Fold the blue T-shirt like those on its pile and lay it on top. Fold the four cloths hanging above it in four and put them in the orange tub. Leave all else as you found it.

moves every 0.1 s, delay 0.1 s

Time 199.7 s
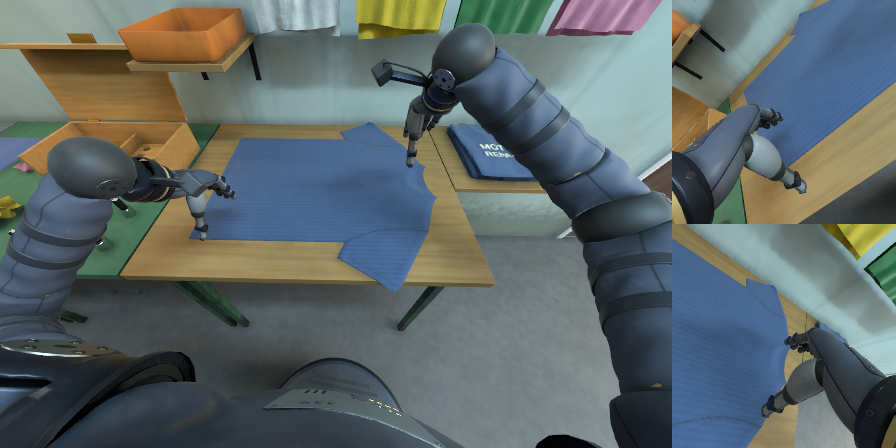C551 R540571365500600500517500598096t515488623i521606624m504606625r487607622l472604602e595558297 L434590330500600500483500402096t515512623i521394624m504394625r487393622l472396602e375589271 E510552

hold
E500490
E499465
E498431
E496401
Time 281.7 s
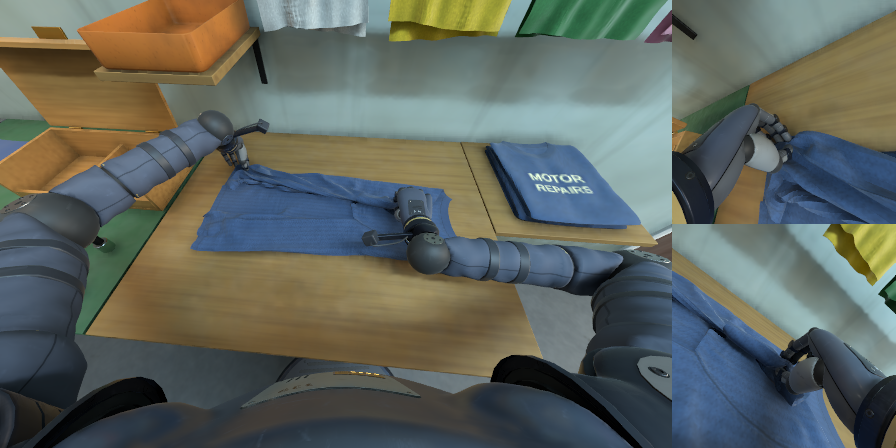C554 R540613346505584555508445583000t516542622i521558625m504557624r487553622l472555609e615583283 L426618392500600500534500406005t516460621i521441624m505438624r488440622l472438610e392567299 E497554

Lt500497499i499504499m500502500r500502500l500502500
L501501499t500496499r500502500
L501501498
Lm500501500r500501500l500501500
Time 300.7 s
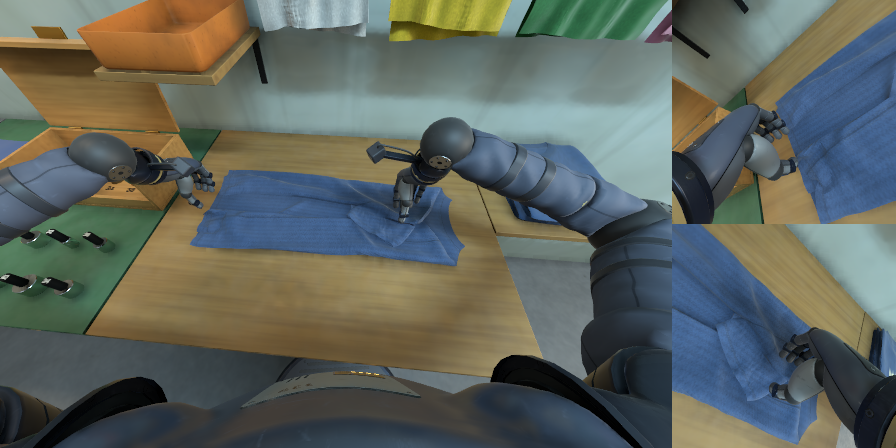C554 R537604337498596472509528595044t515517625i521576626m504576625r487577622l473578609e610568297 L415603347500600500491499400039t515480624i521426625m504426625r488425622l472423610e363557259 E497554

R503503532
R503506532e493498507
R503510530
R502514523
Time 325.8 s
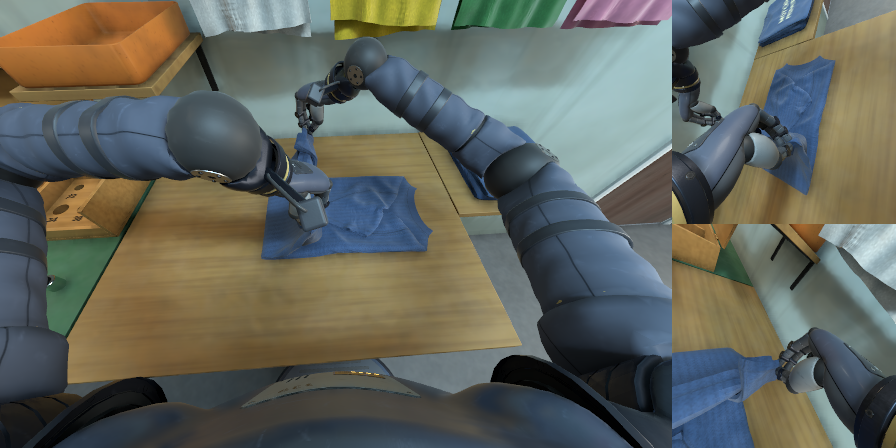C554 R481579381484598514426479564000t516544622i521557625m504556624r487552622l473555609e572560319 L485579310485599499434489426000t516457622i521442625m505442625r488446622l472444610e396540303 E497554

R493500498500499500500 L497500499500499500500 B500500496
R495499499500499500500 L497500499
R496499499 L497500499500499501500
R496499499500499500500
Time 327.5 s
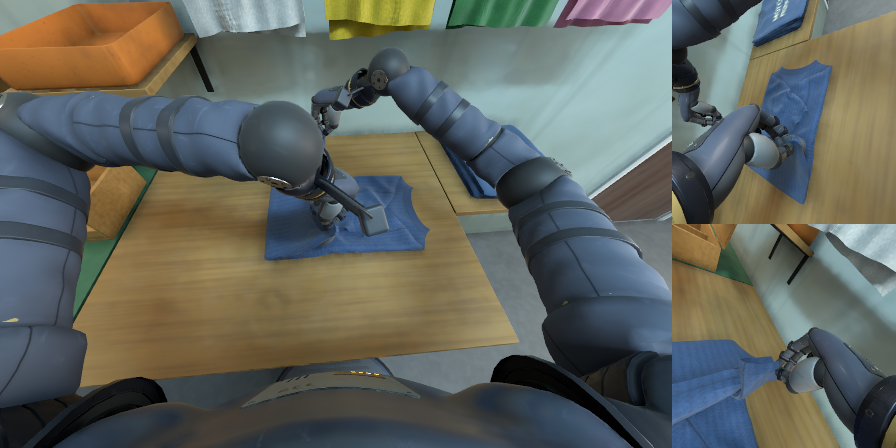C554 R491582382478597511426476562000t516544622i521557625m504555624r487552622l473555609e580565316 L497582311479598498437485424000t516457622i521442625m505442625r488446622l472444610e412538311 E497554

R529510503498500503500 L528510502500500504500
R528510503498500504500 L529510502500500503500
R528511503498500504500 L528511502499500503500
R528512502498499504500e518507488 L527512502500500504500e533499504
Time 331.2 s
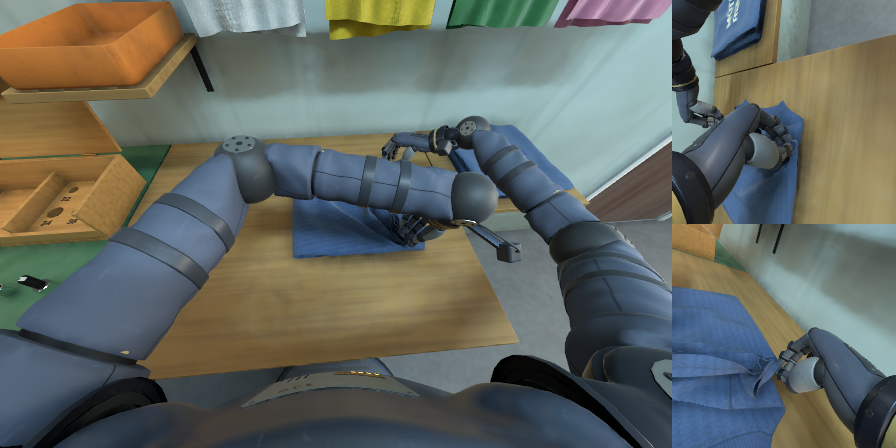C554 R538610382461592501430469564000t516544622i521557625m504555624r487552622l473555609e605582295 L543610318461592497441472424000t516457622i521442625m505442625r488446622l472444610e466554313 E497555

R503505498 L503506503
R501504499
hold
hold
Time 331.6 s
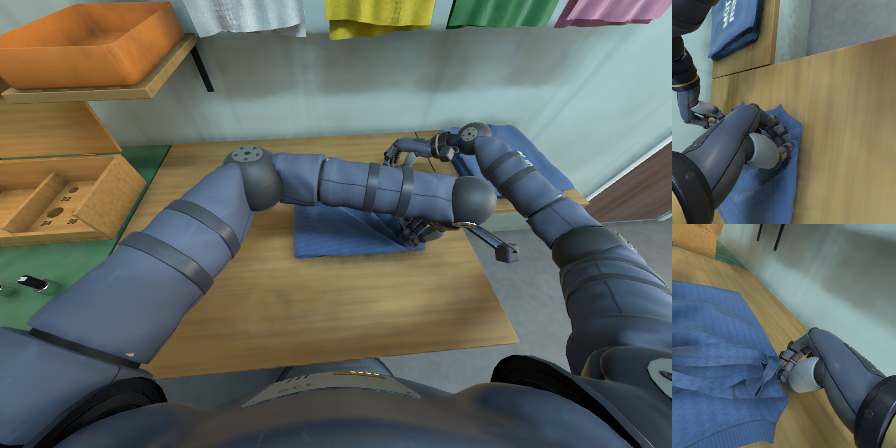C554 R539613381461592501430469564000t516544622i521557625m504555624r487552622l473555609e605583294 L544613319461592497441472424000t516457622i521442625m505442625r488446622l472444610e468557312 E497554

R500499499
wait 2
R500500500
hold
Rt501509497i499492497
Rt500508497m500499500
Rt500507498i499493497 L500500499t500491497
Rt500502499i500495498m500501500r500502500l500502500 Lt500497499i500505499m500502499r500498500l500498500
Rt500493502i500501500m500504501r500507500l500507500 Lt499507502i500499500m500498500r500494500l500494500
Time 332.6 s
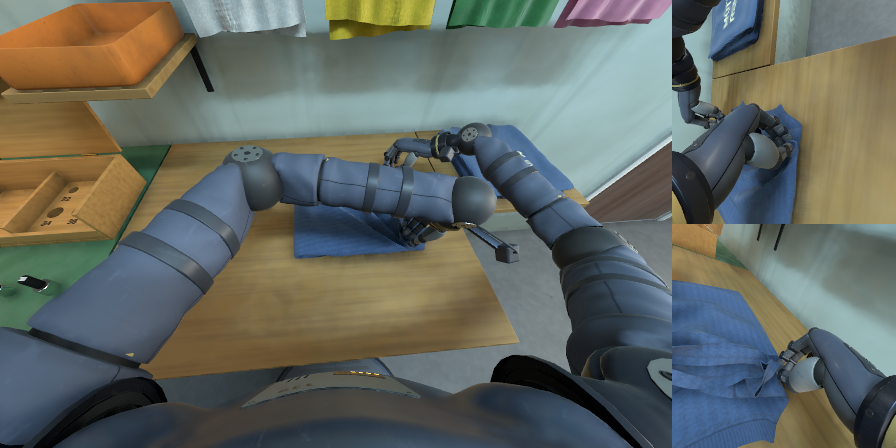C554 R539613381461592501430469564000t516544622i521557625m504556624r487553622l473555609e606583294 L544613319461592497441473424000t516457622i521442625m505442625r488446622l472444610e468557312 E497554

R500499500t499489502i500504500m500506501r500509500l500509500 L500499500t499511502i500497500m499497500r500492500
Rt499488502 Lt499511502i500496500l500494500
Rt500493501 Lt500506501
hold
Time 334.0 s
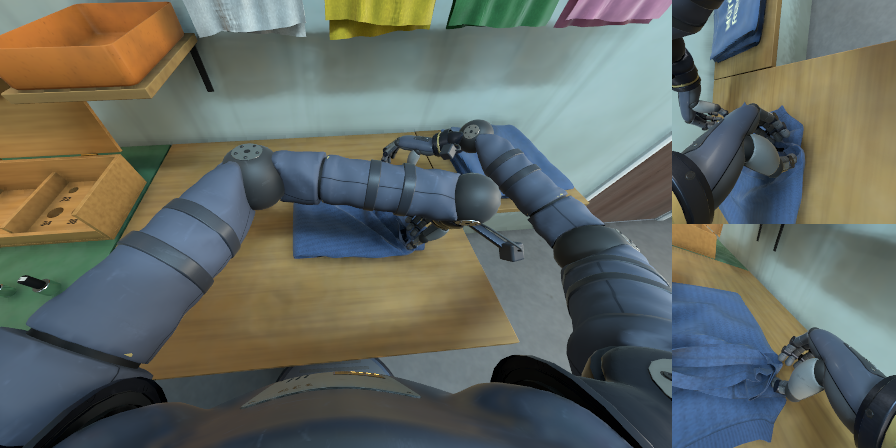C554 R540611381462593501429470564029t515525624i521569625m504569625r487570622l472572609e606582294 L545610319462592497441473424029t515475624i521431625m503430625r488430622l472428610e468556312 E497554

R502481497498500490500t500498500 L501481504501500490500
R498482495499500490500 L497482506501500490500
R494484491500500490500 L492484507501500490500
R491487489501500490500 L489487508501500490500
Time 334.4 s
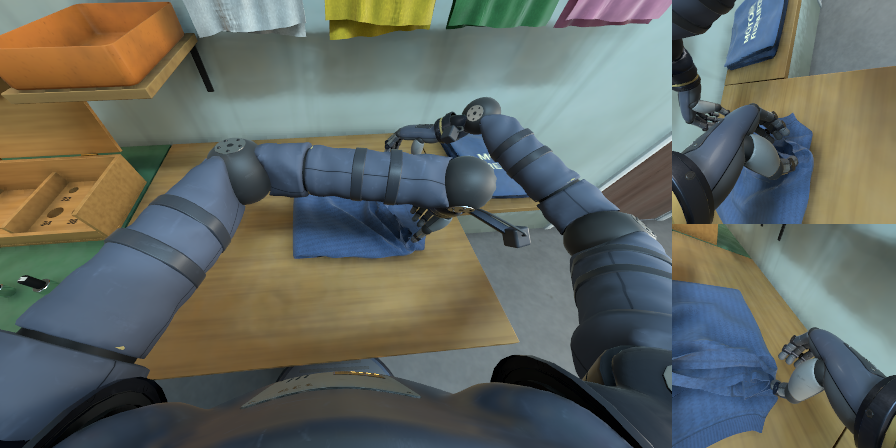C554 R541603380475597498426482565035t515522624i521572625m504572625r487573622l472575609e607575297 L546603321475597498438482424036t515479624i521428625m504428625r488427622l473425610e462555314 E497554

R490489489501500491500 L488491508500500491500e473497505
R490493490500500493500 L489494506500500493500e477492504
R493495493500500495500e500493503 L492495505500500496500e484491501
R495498496 L495497503500500498500e492494501
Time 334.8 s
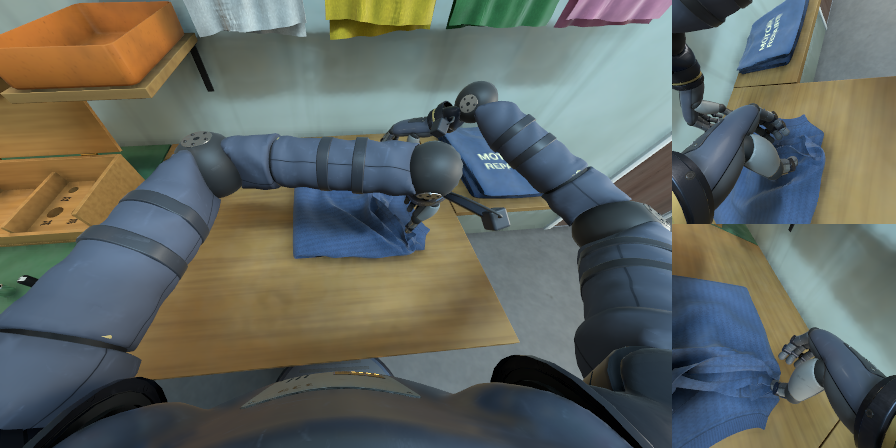C554 R538598376487599499425491565036t515522624i521572625m504572625r487573622l472575609e607571299 L542598324488599499436491424036t515479624i521428625m504427625r488427622l473425610e451553316 E497554

R498498498 Le497497500
hold
R500500500
hold
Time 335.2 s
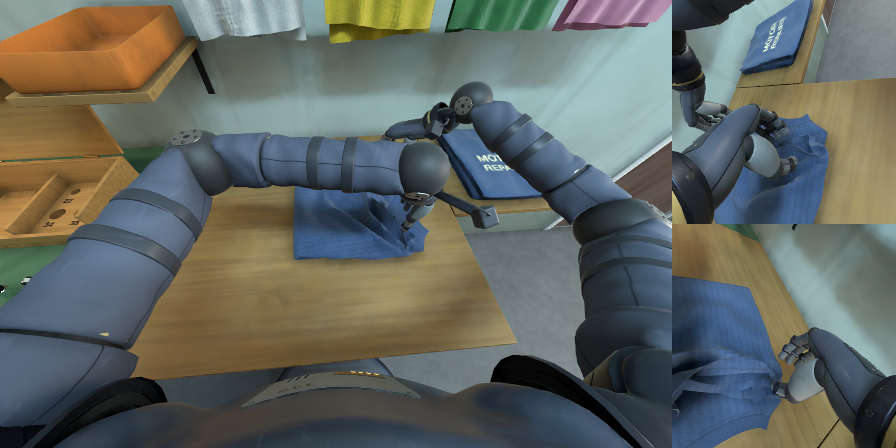C554 R536600374490599499424493565036t515522624i521572625m504572625r487573622l472575609e607570299 L540600324490599499436492424036t515479624i521428625m504427625r488427622l473425610e449553317 E497554

R499499500500499499500t500499500 L497499501500500499500
R495498499500499498500 L489498500
R490497498500498497500i500501500m500501500r500501500l500501500 L478497498501500498500
R485496497499497496500t500499500 L467496497501500497500
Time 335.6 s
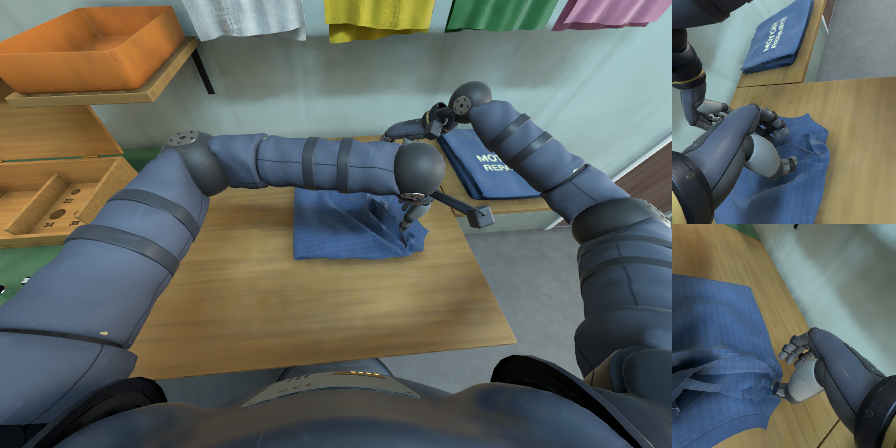C554 R536600374491600499424494565036t515521624i521572625m504572625r487573622l472575609e606570299 L538600325490600499436493424036t515479624i521428625m504427625r488427622l473425610e446554317 E497554

R482495496499496496500t500498500i500502500m500502500r500502500l500502500 L461495498500500496500
R482496494499495496500 L459495499500500497500
R483497492499495495500i500502500m500502500l500502500 L459496499500501497500e454500492
R484498491499494495500 L460496498e453498490
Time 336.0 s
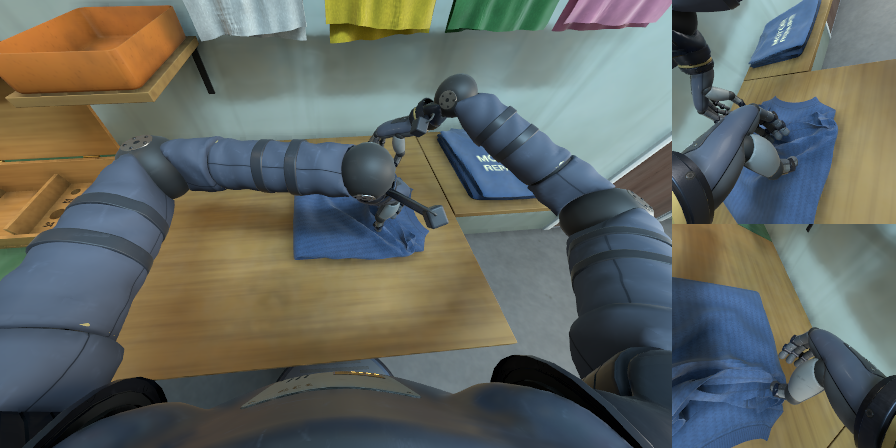C554 R528598372498600497419500559040t515519624i521574625m504574625r487575622l472577609e601568304 L521597324496600500435498424036t515479624i521428625m504427625r488427622l473425610e424555315 E497554

R485499490499494495500t500498500r500501500 L459497499500500498500
R485499490499493495500i500501500m500501500l500501500 L459498499500500498500
R486499490499493496500i500501500m500501500r500502500 L459498500499501499500
R487500488499493496500 L460499500
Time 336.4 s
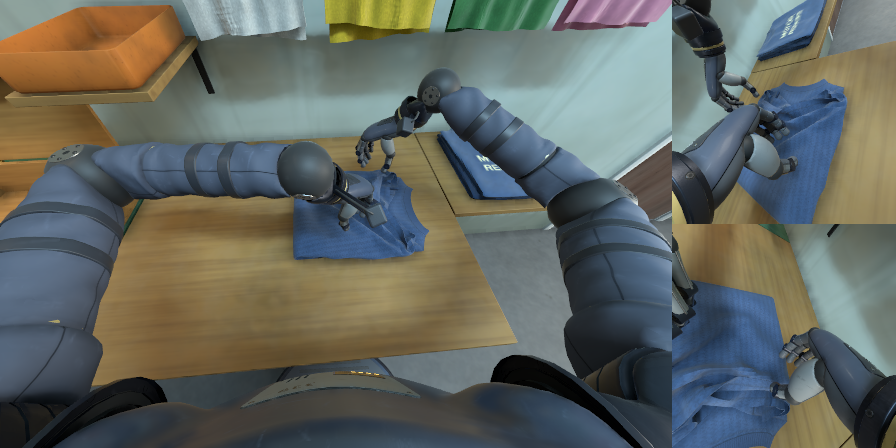C554 R522597368506600496414507551043t514518624i521575625m504576625r487576622l472578609e597567308 L503596323500600500435500424036t515479624i521428625m504427625r488427622l473425610e404555308 E497554

R488500488499493496500 L460500500500501500500
R488501486499492495500 L460500500e461497473
R488502484499491495500 L459500501500501500500e462495470
R489503482499490496500 L459500502500502500500
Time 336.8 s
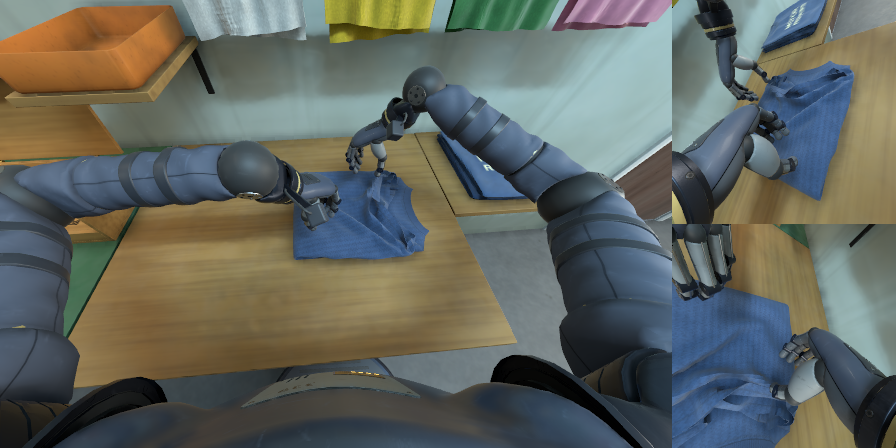C554 R517598362513599495410514541043t514518624i521576625m504576625r487577622l472578609e593566310 L486596324500600500434500425036t515479624i521428625m504427625r488427622l473425610e387555296 E497554

R489505481499490496500 L460500502499502500500
R490506479498489496500 L460500503499503500500
R491507477498489496500 L460501503500503500500
R492507475498489496500 L460501504500503500500
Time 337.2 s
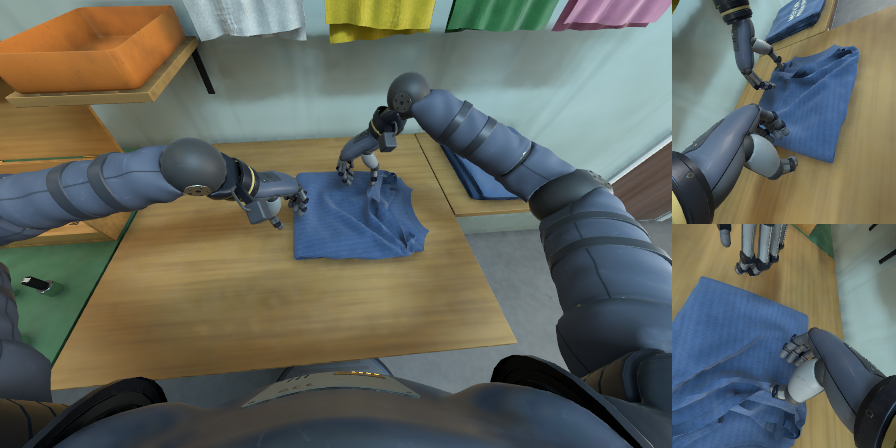C554 R513600354520598496405520526043t514518624i521576625m504576625r487577622l472578609e591567311 L468596325500600500431500428036t515479624i521428625m504427625r488427622l473425610e373554280 E497554

R492508475499489496500 L461501504500503501500
R493508477499489496500 L465502504500502501500
R495507481499490497500e498499501 L471502503500502500500
R497504486499493498500 L479501503500502500500
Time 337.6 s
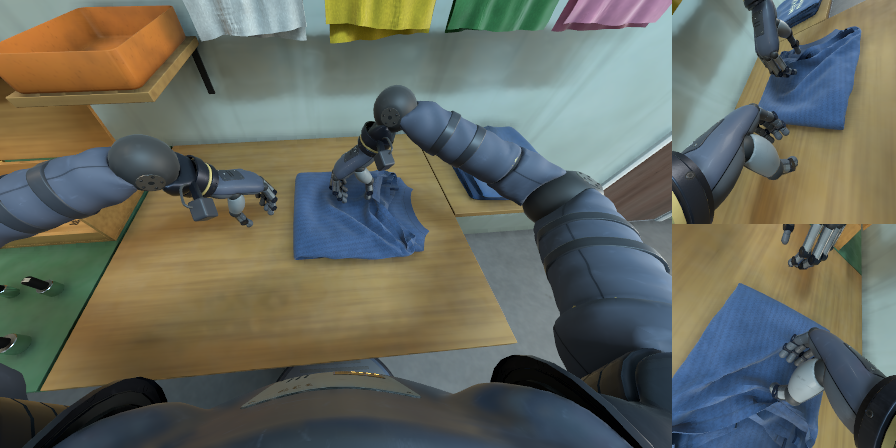C554 R510603345525597498404525511043t514518624i521576625m504576625r487577622l472578609e590568311 L454597326500600500428500430036t515479624i521428625m504427625r488427622l473425610e367554270 E497554

R499503491499496499500 L487501502
R499502495 L494501501
L499500500
hold
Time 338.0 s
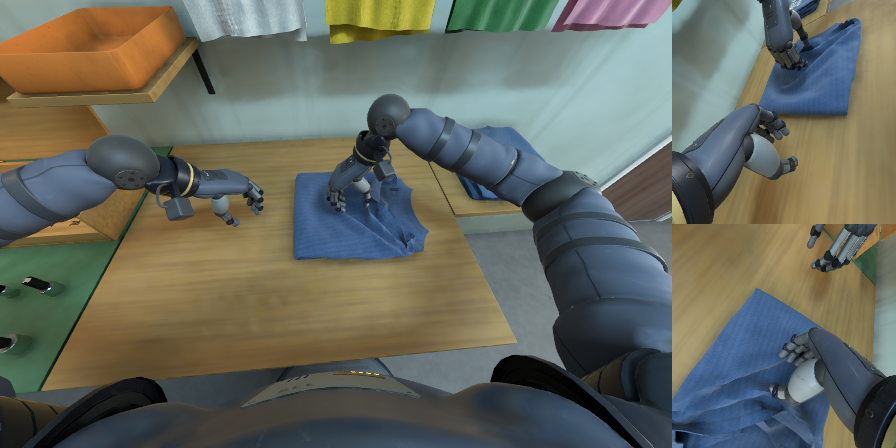C554 R509605340527596499404527504043t514518624i521576625m504576625r487577622l472578609e590568312 L447598327500600500427500432036t515479624i521428625m504427625r488427622l473425610e365553264 E497554

hold
R501504500
R501510500
R502516500
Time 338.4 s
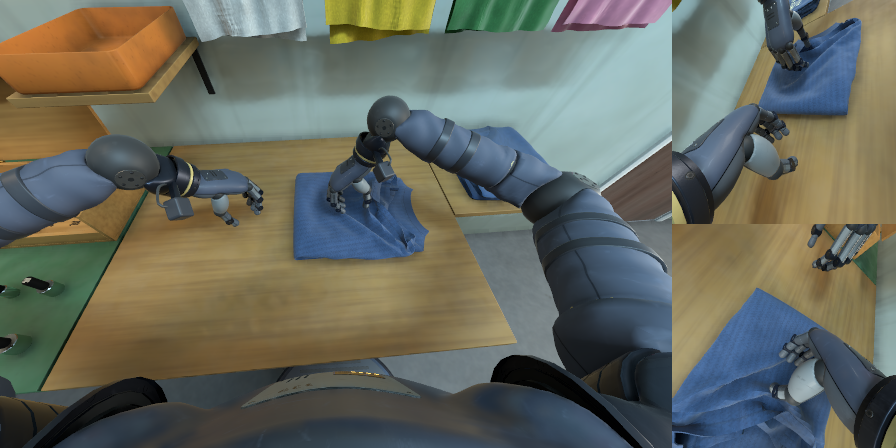C554 R509606340527596499404527504043t514518624i521576625m504576625r487577622l472578609e590568311 L447597327500600500427500432036t515479624i521428625m504427625r488427622l473425610e365553265 E497554

R505519501
R511516501
R517509501
R521504501
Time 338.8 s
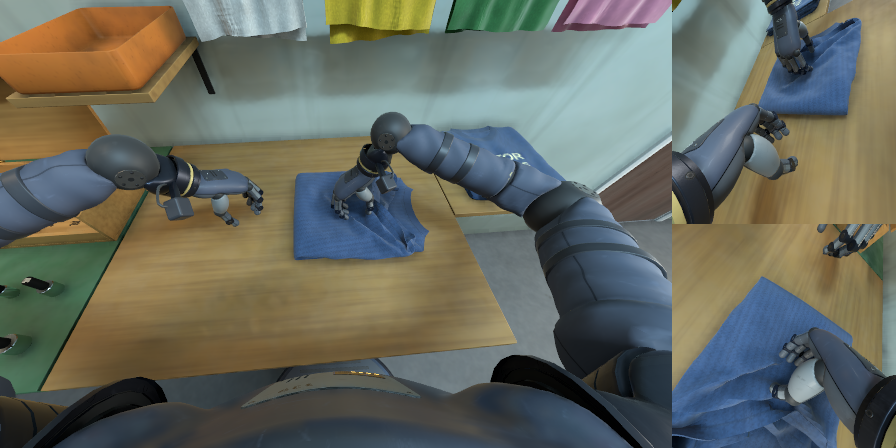C554 R512613340527596499404527504043t514518624i521576625m504576625r487577622l472578609e592571309 L447597327500600500427500432036t515479624i521428625m504427625r488427622l473425610e365553264 E497554

R523501502
R523500502
R522500502
R522500502
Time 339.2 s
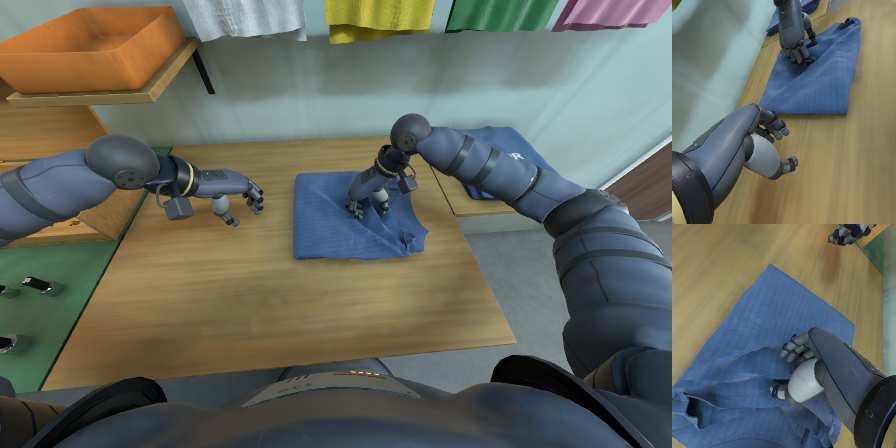C554 R523613341527596499404527504044t514518624i521576625m504576625r487577622l472578609e600571304 L447597327500600500427500432036t515479624i521428625m504427625r488427622l473425610e365553265 E497554

R523500501
R523501501
R523501502
R523500503
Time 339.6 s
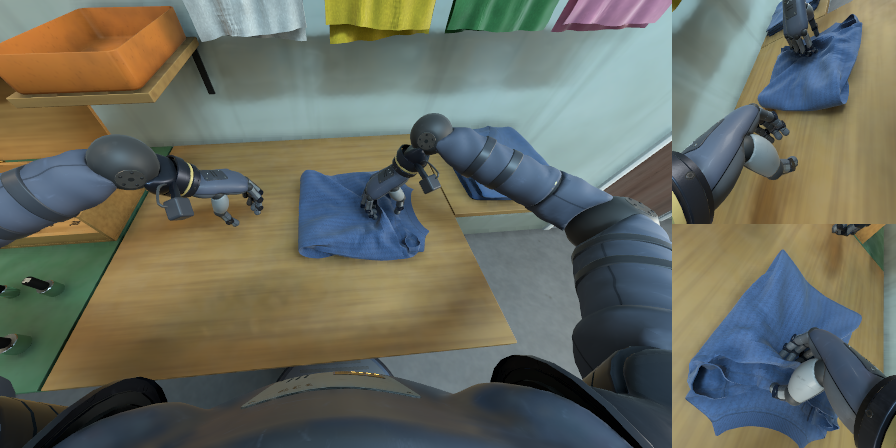C554 R532614342527596499404527504044t514518624i521576625m504577625r487577622l472578609e605571300 L447597327500600500427500432036t515479624i521428625m504427625r488427622l473425610e365553265 E497554

R523501502
R523501502
R523501502
R523501502
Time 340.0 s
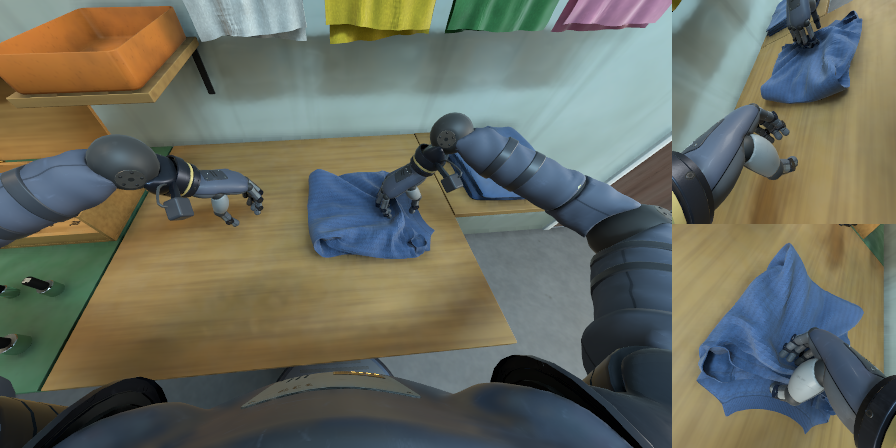C554 R542614343527596499404527504044t514518624i521576625m504577625r487577622l472578609e611570296 L447597327500600500427500432036t515479624i521428625m504427625r488427622l473425610e365553265 E497554

R523501502e511495490
R523501502e511493490
R522499501
R520494501
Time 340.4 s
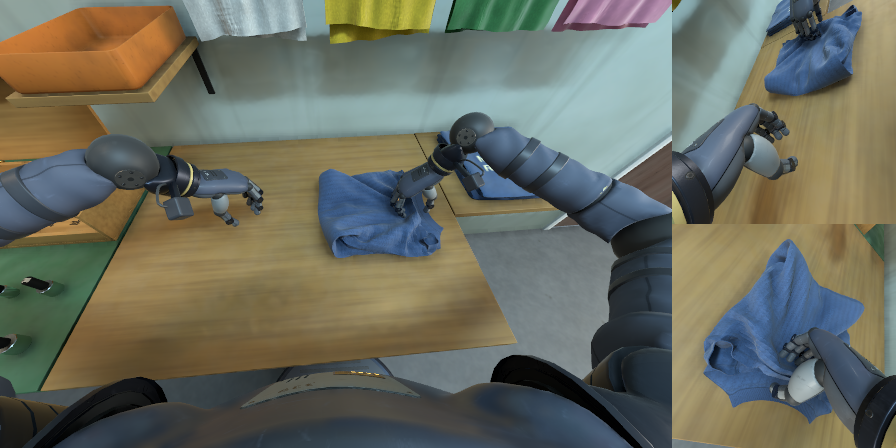C554 R552614344527596499404527504044t514518624i521576625m504577625r487577622l472578609e616568291 L447597327500600500427500432036t515479624i521428625m504427625r488427622l473425610e365553265 E497554

R516489501
R511485502
R507484501
R504487500
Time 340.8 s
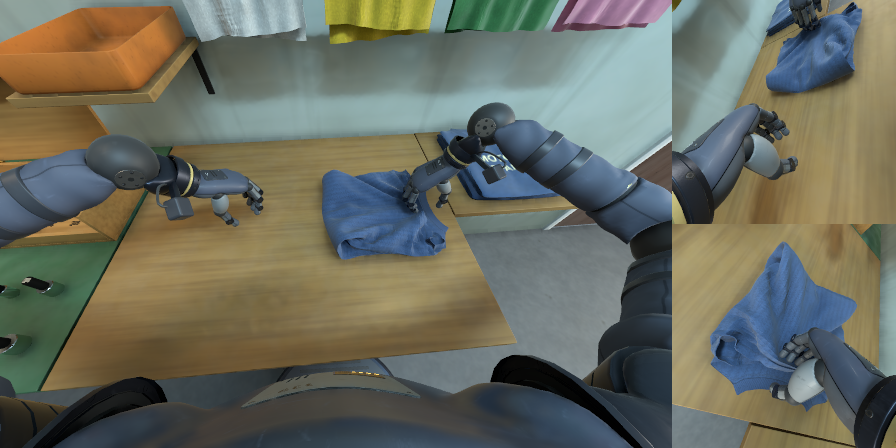C554 R558608344527596499404527504044t514518624i521576625m504576625r487577622l472578609e619565288 L447597327500600500427500432036t515479624i521428625m504427625r488427622l473425610e365553265 E497554

R502491500
R501496500
hold
R500500500
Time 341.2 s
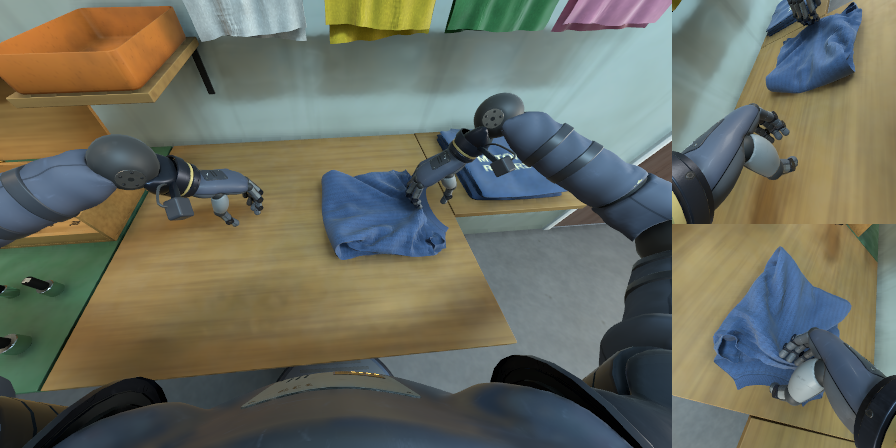C554 R559606344528596499404528504044t514518624i521576625m504576625r487577622l472578609e619564288 L447597327500600500427500432036t515479624i521428625m504427625r488427622l473425610e365553265 E497554

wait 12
R498495500
R496489500
R497482502
R501477504500501501500
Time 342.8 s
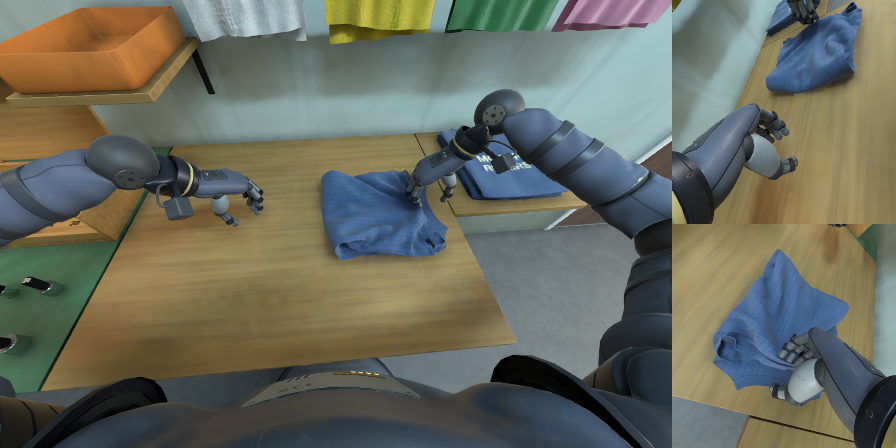C554 R558604344527596499404527504044t514518624i521576625m504576625r487577622l472578609e618564289 L447597327500600500427500432036t515479624i521428625m504427625r488427622l473425610e365553265 E497554

R507477505500503504500
R513479506501504506500
R518482507501505506500
R521485506501506507500
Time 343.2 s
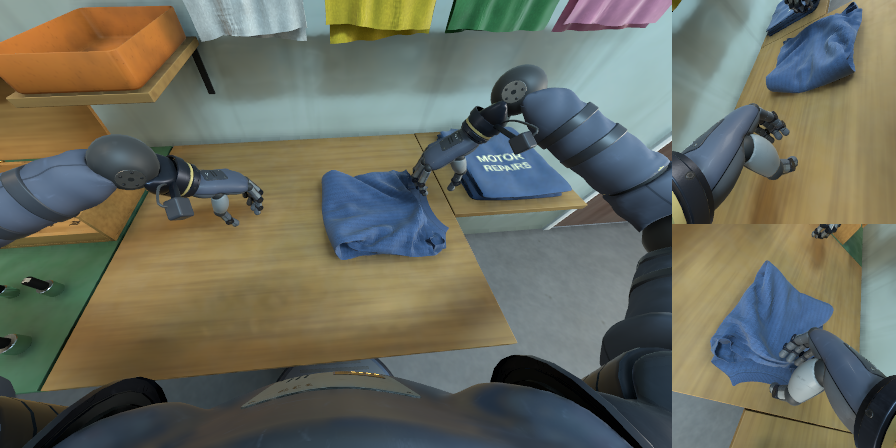C554 R561593347521598499403521509044t514518624i521576625m504576625r487577622l472578609e620560287 L447597327500600500427500432036t515479624i521428625m504427625r488427622l473425610e365553265 E497554

R521490506500506507500
R518493505500505506500
R514495504501504504500
R510496503501503503500
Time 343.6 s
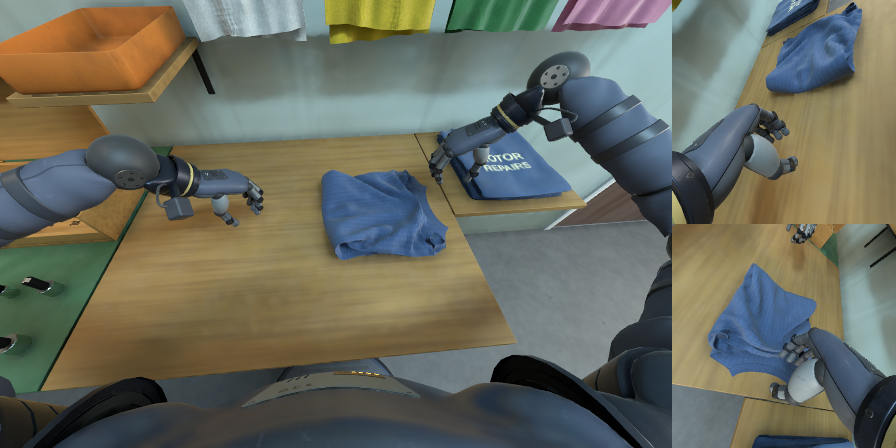C554 R569589349512599498402512517044t514518624i521576625m504576625r487577622l472578609e623560283 L447597327500600500427500432036t515479624i521428625m504427625r488427622l473425610e365553265 E497554

R505498501
hold
hold
hold
R494500503t501499500i500501500m500501500l500501500 L502499500499497500500i500499500r500499500
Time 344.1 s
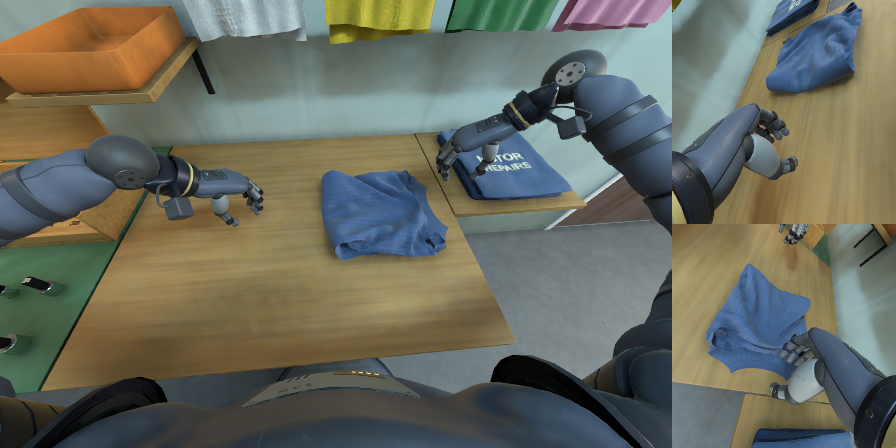C554 R571589350510599498402510519044t514518624i521576625m504576625r487577622l472578609e624559282 L447597327500600500427500432036t515479624i521428625m504427625r488427622l473425610e365553265 E497554

R486500506500499499500t501498500i500502500m500502500r500501500l500502500 L505498500499493501500t500502500i500498500m500498500r500498500l500498500
R478501509500498498500 L509497500499488501500
R473500511499497497500t500498500i500502500m500502500r500502500l500503500e484498523 L511496500498485502500t500503500i500497500m500497500r500497500l500497500
R471500511499497497500 L512496499498484502500r500498500e508496519
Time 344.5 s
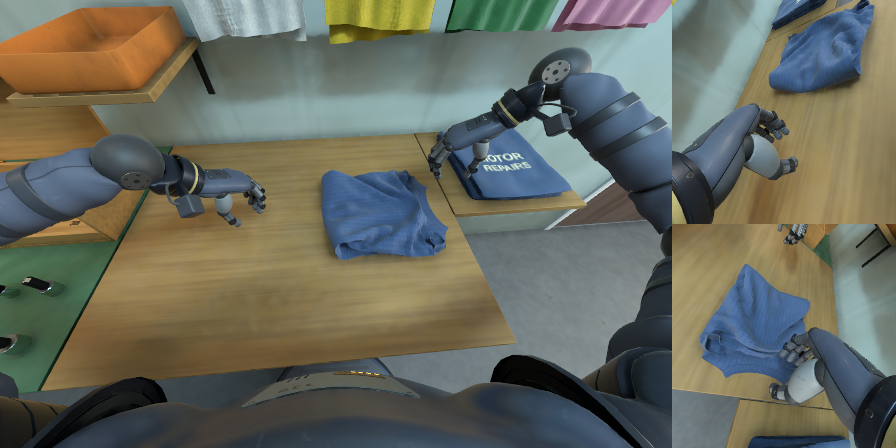C554 R566589352511599498402511517047t515516624i521578625m504578625r487578622l472580609e621560286 L449597327499600499434498425039t515480624i521426625m504426625r488426622l473424610e366553267 E497554

R471500511500498497500t500498500i500502500m500502500r500502500l500502500 L512497499498483501500t500503500i500497500m500498500r500497500l500497500
R471500510500498497500t500498500 L513496499498483501500
R471499510500498497500t500497500i500502500m500502500r500503500l501502500 L513496499497483501500t500503500i500498500m500498500r500498500l500498499
R472500510500498497500 L513497499497483501500
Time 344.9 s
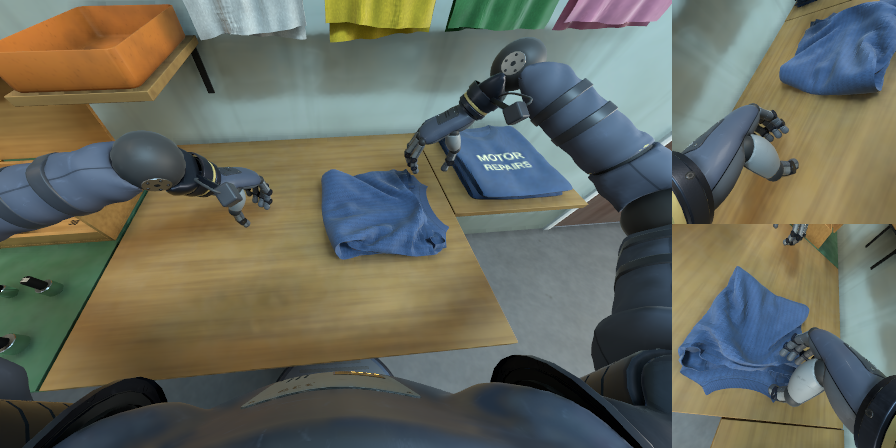C554 R553588357516599498402516513050t515514624i521580625m504580625r487580622l472582609e613559297 L455594327497600495455494411044t515483624i521423625m504424625r488423622l473421610e370552276 E497554

R473500509500498497500t500497500i500502500m500502500r501503500l500502500 L514498499497483501500t500502500i500498500m500497500r500498500l500498500
R474500508500498498500 L514498499498483501500i500498500r500498500l500498500
R474499508500498498500t500498500i500503500m500502500r500502500l500502500 L514499499497483501500t501503500i500497500m500497500r500497500l500497500
R475500507500499497500 L514499499497483501500
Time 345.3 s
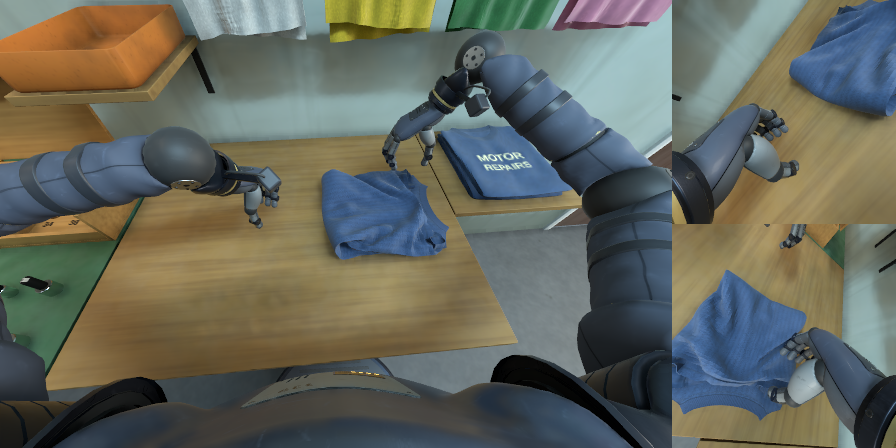C554 R540588361520598498403521510056t515511624i521582625m504582625r488583622l472585609e601559307 L461593326498599490483490402049t514485624i521421625m504420625r488420622l473418609e380551290 E497554

R475500506500499497500t500498500i500502500m500502500r500502500l500502500e481493513 L514499499497483500500t500503500i500497500m500498500r500497500l500498500
R477500505500499498500m500502500 L514499498497484500500
R478499504500500498500t500498500i500502500m500502500r500502500l500502500 L514500498497484500500m500498500l500498500
R478500503500500497500 L514500498497483499500t500501500l500499500
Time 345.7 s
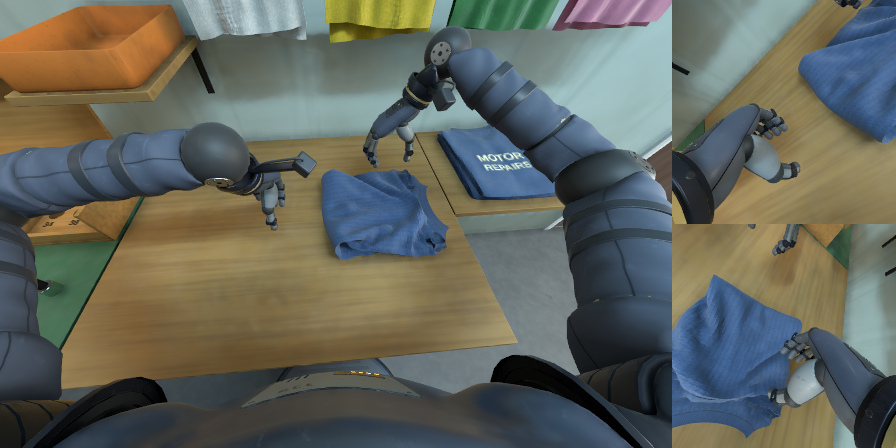C554 R531588364524597498403524509059t515510624i521584625m504584625r488585622l472587609e595557311 L467593325501599486504486401055t515488624i521418625m504418625r488418622l473416609e387550297 E497554

R479500504t500498500m500502500 L515500498497483499500t500501500i500499500r500499500l500499500e522495517
R480501503500500498500r500501500 L514501498497484499500e520490515
R481501503500500498500t500498500i500502500m500502500r500502500l500501500 L514501498497484498500t500501500m500499500r500499500l500499500
R482501502500500498500 L514501498497483498500e518485510
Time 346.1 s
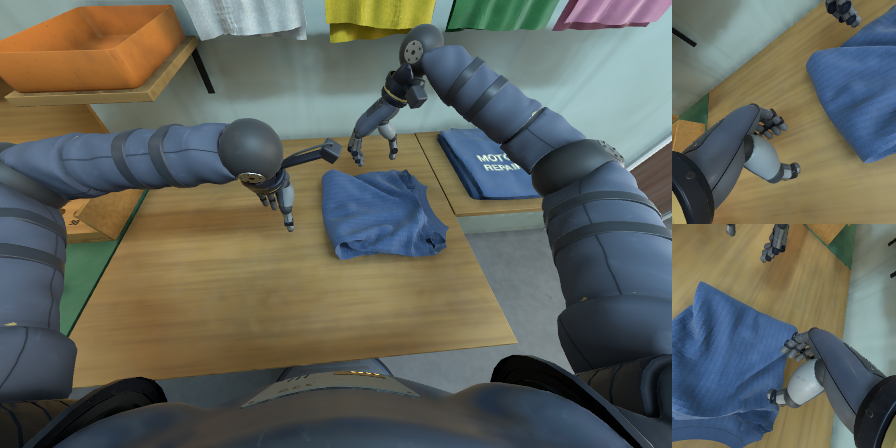C554 R522589365528596497404528509063t515508624i521585625m504586625r487586622l472588609e587556315 L473594324506598482529481406057t515489624i521417625m504417625r488417622l472414609e397549304 E497555

R482502502500500497500l500501500 L514501497496483498500t500501500i500499500r500499500l500499500e518480510
R482502503500500497500t500499500 L514500498496484498500e517480508
R482501503500500498500t500498500i500501500m500501500r500501500l500501500 L514501498497484497500t500501500i500499500m500499500r500499500l500499500e518484507
R482502501500500498500 L513502497497484497500t500501500i500499500r500499500e516484505
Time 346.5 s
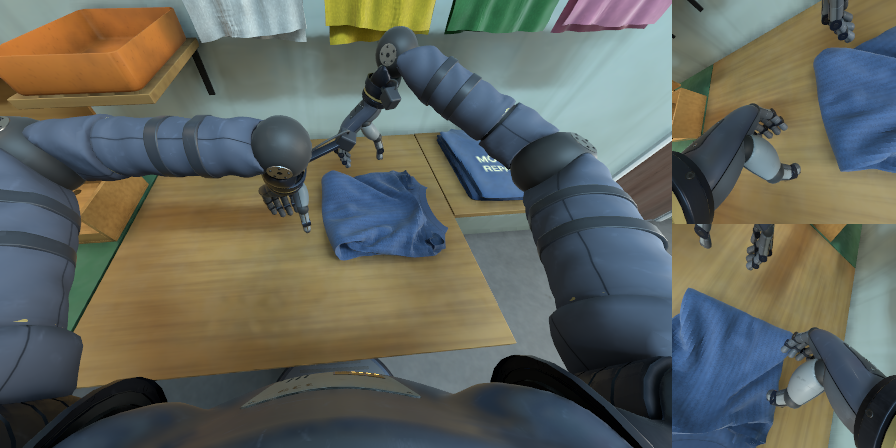C554 R514590366531595497406532508066t515507624i521587625m504587625r487588622l472590609e579555318 L479594323514597479550475417058t515490624i521416625m504416625r487416622l472413609e405542308 E497554

R483502502500500498500i500502500m500502500r500502500l500502499 L514501497497483497500t500502500i500499500m500498500r500499500e516484505
R483504502500500498500 L515502497497483497500r500499500e517493506
R483503502501500498500t500498500i500502500m500502500r500502500l500503499 L516502497497484497500i500498500r500498500l500499500e518501507
R482505502500500498500 L516504497496484497500e518499506
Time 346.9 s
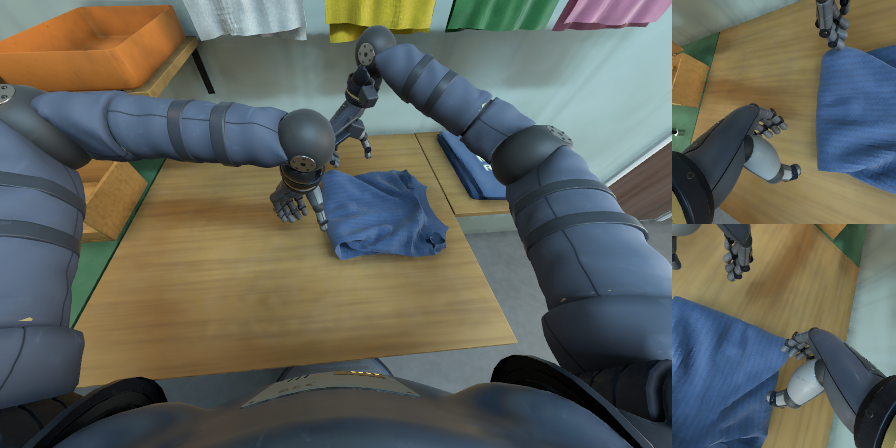C554 R507590367534594496407535508069t515505624i521589625m504589625r487589622l473589609e571554320 L486595322523595480568469433061t515491624i521416625m504415625r487415622l472413609e412536311 E497554

R481506501500500498500t500497500i500503500m500503500r500503500l500505498 L517504497496484497500t500502500i500498500m500498500r500498500l500498500e517490504
R481510501500500497500l500503499 L520506496497484497500l501500500
R481514501 L523510495498485497500l501499500
R486521501500500499500 L519518496498491498500
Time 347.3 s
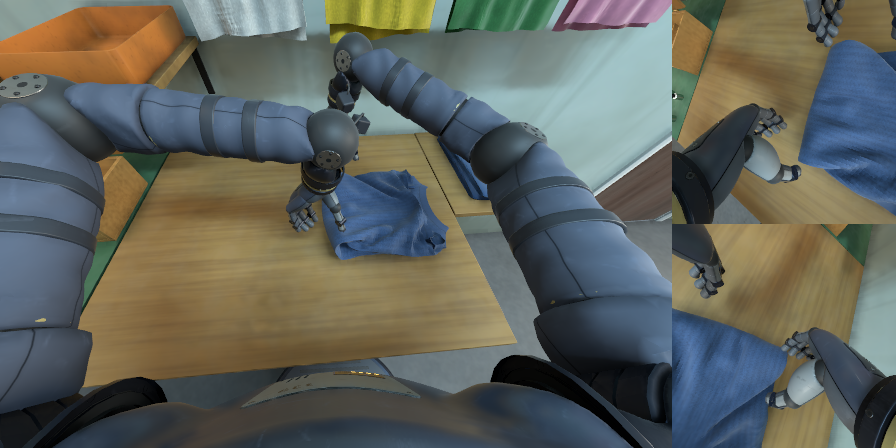C554 R499593368538592496408538508074t515502624i522592625m504591625r487592622l473592608e562553322 L494597321532593482580463454064t515493624i521413625m504413625r487413622l472411609e420535313 E497554

R493527500 L511525498
R498525500 L506523499
R499518499 L503516499
R499509499 L501508499
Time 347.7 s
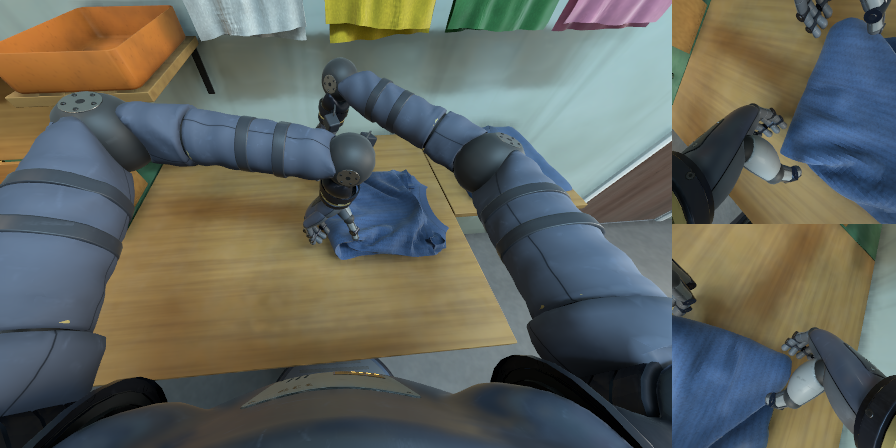C554 R495603368539592496408539508075t515502624i522592625m504592625r487593622l472594608e559558321 L500606320535592483583461461065t515493624i521413625m504413625r487413622l473410609e426541315 E497554

hold
hold
hold
R500501500 L499501502
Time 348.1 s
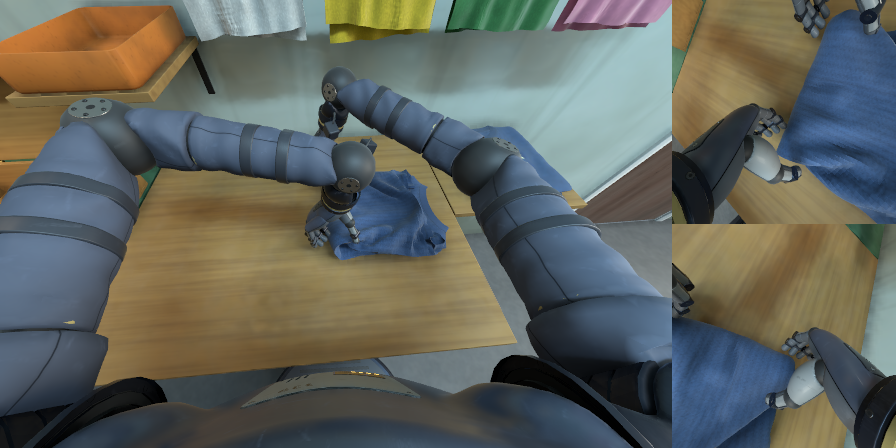C554 R495606368539592496408539508075t515502624i522592625m504592625r487593622l472594608e559560321 L500608319535592483583461461065t515493624i521413625m504413625r487413622l473410609e426542315 E497554

R500502500 L499502503
R500505500 L498503504
R500506500 L498504505
R500507500 L498506505
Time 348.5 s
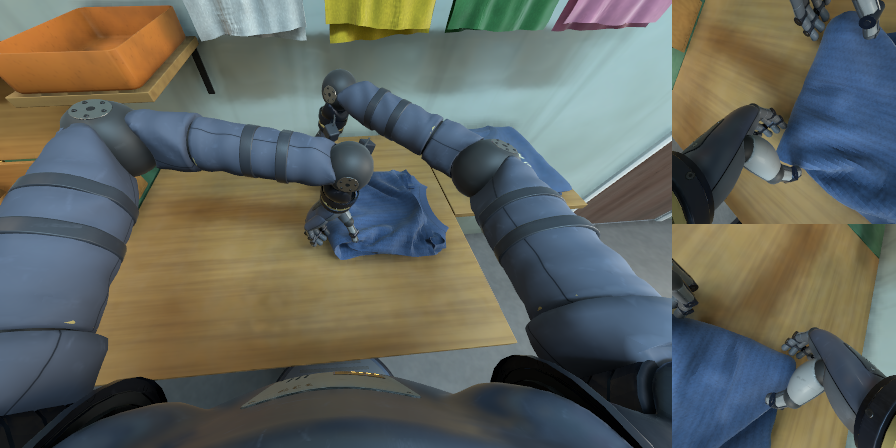C554 R495607368539592496408539508075t515502624i522592625m504592625r487593622l472594608e559560321 L500609321535592483583461461065t515493624i521413625m504413625r487413622l473410609e426542315 E497554

R500507500 L499507503
R500508500 L500507501
R500508500 L500507501
R500507499 L500507500
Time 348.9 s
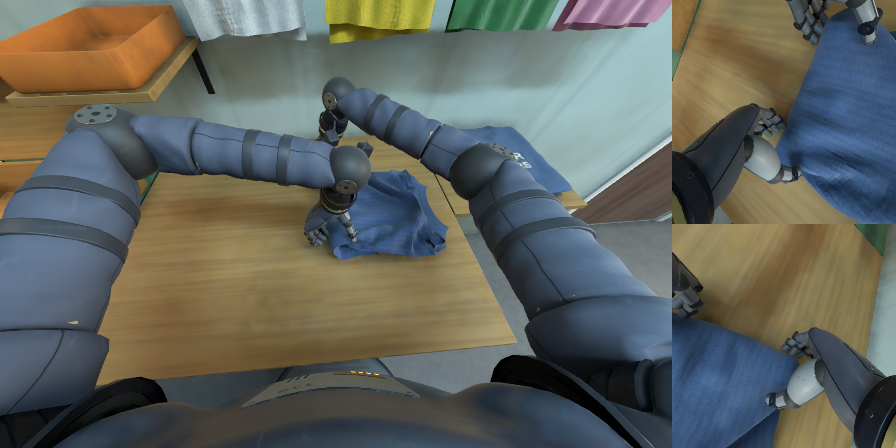C554 R495611368539592496408539508075t515502624i522592625m504592625r487593622l472594608e559562321 L499612322535592483583461461065t515493624i521413625m504413625r487413622l473410609e426544315 E497554

R500506499 L500506500
R500505500 L501505500
R501503500 L501503500
R500501500
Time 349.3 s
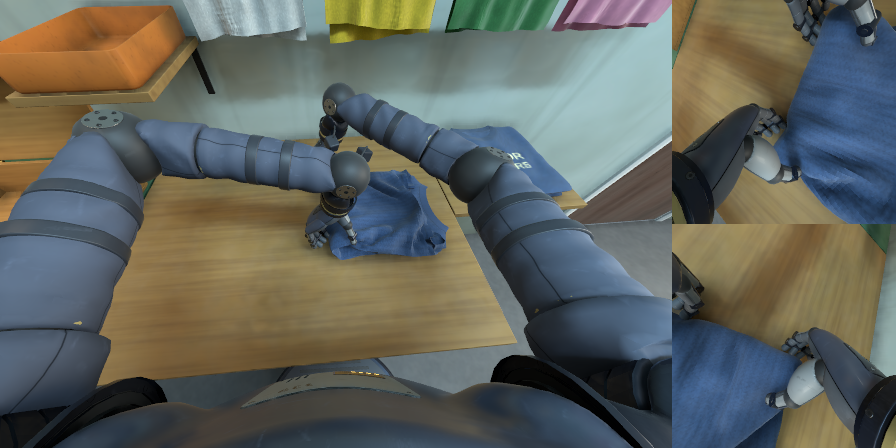C554 R495613368539592496408539508075t515502624i522592625m504592625r487593622l472594608e559563321 L499614322535592483583461461065t515493624i521413625m504413625r487413622l473410609e426546315 E497554

hold
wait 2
Rt500502500i499498500m500498500r500499500l500498501 Lt500498500i500502500m500502500r500502500l500501500
Rt500504500m500499500r500494500l500495502 Lt500495500i500503500m500501500r500506500l500507500
Rt500501500i500499500r500499500l500497501 Lt501489500i500506500m500503500
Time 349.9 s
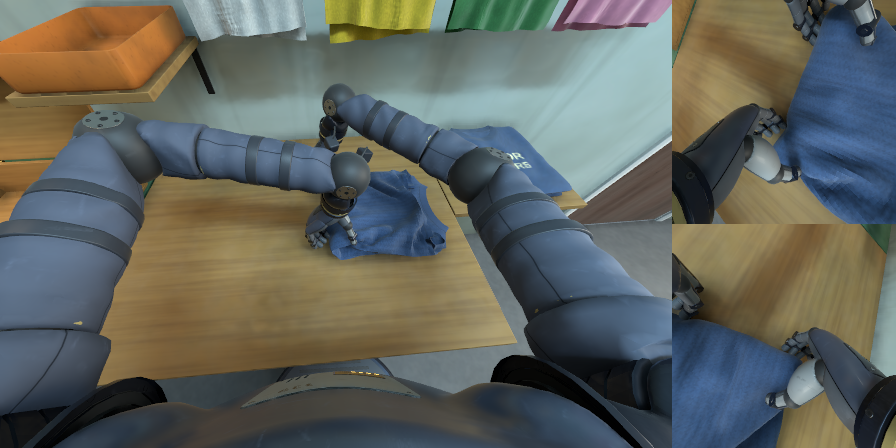C554 R495613368539592496408539508072t515504624i521591625m504591625r487591622l472592608e559564321 L499614322535592483583461461062t515492624i521415625m504414625r487415622l473413609e426546315 E497554

Ri500499500m500499500r500499500l500501500 Lt501485499i500509500m500504500r500505500l499505500
Rt500502500i500498500m500498500r500499500l501500500 Lt501489499i500507500m500505500r500504500l499503500
Rt500504500m500499500r500495500l500498500 Li500506500m500505500r500506500l500505500
Rt500501500i500499500m500499500r500500499 Lt500499500i500504500m500505500r500507500l500507500
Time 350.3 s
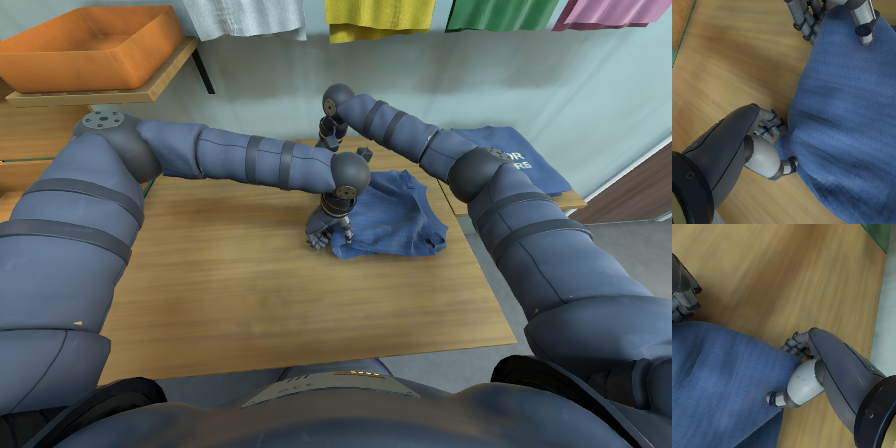C554 R495613368539592496408539508070t515505624i521589625m504590625r487589622l473591609e559564321 L500614322535592483583461461043t516479624i521422625m504418625r487420622l472419609e426546315 E497554

Rt500504500i500497500m500498500r500495500l500496500 Lt499501500m500504500r500506500l500506500
Rt501510500i500494500m500496500 Lm500503500r500505500l500504500
Rt501518499i500490500m500494500l500498500 Lt500502500i499500500r500501500l500501500
Rt501521497i500488499m500493499r500496500l500497500 Lt500504500i500497500m500499500r500496500l500496500
